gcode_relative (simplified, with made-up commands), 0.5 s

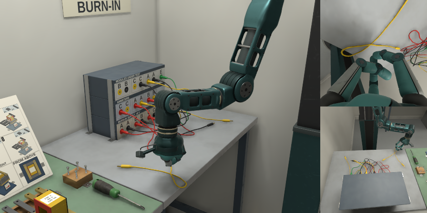R 261 296 908, 23 -47 -85, 38 -77 52, 11, tips 0 30 106, 6 3 147, -5 3 146. Base. Camera -256 1079 1441, 55 -77 -34, -82 -58 -1

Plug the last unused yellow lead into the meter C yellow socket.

G91 G1 X45.7 Y-75.2 Z2.1 A-2.4 B-1.4 C2.6 S19.2
